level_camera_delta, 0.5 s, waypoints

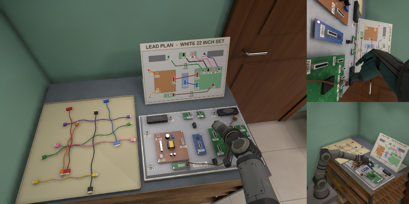R 281 659 342, 47 79 40, -63 -2 78, 15, tips 13 20 104, 13 59 105, 6 37 63. Base. Camera 1601, 0 81 59, 100 0 0

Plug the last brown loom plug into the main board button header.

R591522580498476500499t501500500i500501500m500500500 B500500500
